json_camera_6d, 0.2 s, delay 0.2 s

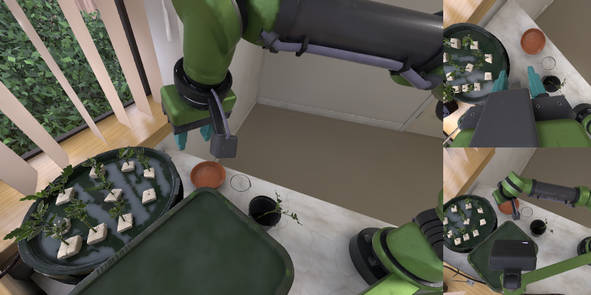R -57 -21 317, -24 44 86, 85 -34 41, 44. Camera 1253, 0 -74 -67
{"arm": {"position": [-0.057, -0.021, 0.317], "rotation": [-0.475, -0.832, 0.288, 0.845, -0.341, 0.411], "gripper": 0.044}}

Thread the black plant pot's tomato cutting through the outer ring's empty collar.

{"arm": {"position": [0.012, 0.005, 0.352], "rotation": [0.102, -0.867, 0.487, 0.995, 0.089, -0.050], "gripper": 0.038}}
